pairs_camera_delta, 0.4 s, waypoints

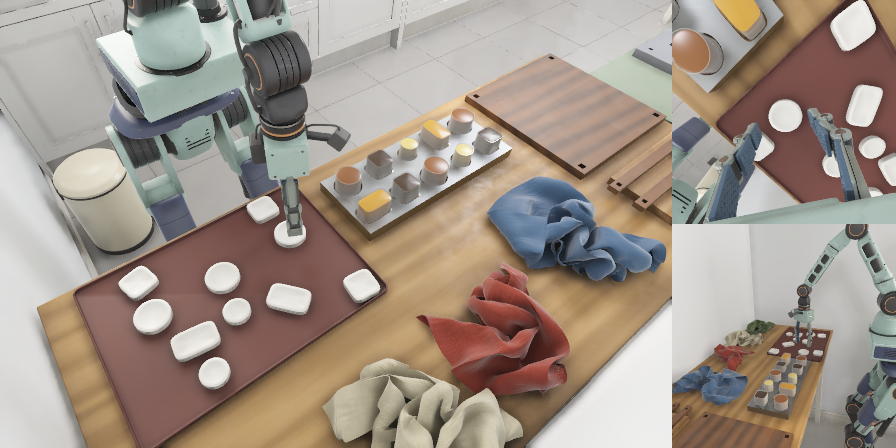R -77 -27 771, -1 62 79, 18 78 -60, 70. Base. Camera 669, 2 -62 -78

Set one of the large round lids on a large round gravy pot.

position x=-7 y=+34 z=+40 rotation rx=-0.3 ry=+1.1 rz=+2.1
